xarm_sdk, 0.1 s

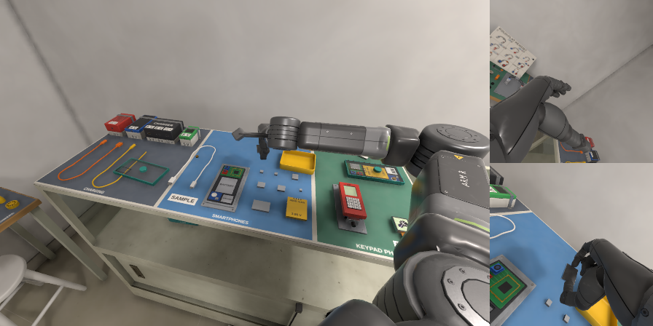R 509 -384 81, 30 -10 -95, 83 -47 31, 16, tips 17 25 107, 17 67 108, 7 45 65, -10 41 58, -22 41 53. L 411 405 377, 80 -59 -1, -59 -80 -5, 96, tips 15 12 123, 21 -106 124, 4 -106 125, -13 -107 122, -28 -104 102. Base. Head -32 39. Camera 64 -45 469, 66 -41 -63, -52 -85 0
right.set_servo_cartesian([509.4, -384.3, 80.6, 162.2, -3.5, 61.3])
right.set_gripper_position(144)
right.move_thumb(17.0, 24.7, 107.0)
right.move_index(17.3, 67.0, 108.2)
right.move_middle(6.6, 44.8, 64.7)
right.move_ring(-10.4, 41.4, 58.1)
right.move_little(-21.6, 40.8, 52.6)
left.set_servo_cartesian([410.6, 404.9, 376.6, -96.7, -87.4, -119.8])
left.set_gripper_position(850)
left.move_thumb(15.0, 12.0, 123.1)
left.move_index(21.1, -105.7, 124.2)
left.move_middle(4.0, -106.2, 125.3)
left.move_ring(-12.6, -106.9, 121.5)
left.move_little(-28.2, -104.4, 102.2)
base.move(0.0, 0.0, 0.0)
head.move(-31.6, 38.7)

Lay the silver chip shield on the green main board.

right.set_servo_cartesian([514.4, -327.6, 73.4, 168.7, -4.4, 54.4])
right.set_gripper_position(9)
right.move_thumb(16.8, 26.9, 105.2)
right.move_index(17.4, 61.8, 106.7)
right.move_middle(6.6, 44.9, 64.7)
right.move_ring(-10.6, 41.6, 57.8)
right.move_little(-21.3, 40.8, 52.5)
left.set_servo_cartesian([410.8, 405.0, 376.6, -95.9, -87.3, -120.6])
base.move(0.0, -0.1, 0.0)
head.move(-31.5, 38.7)
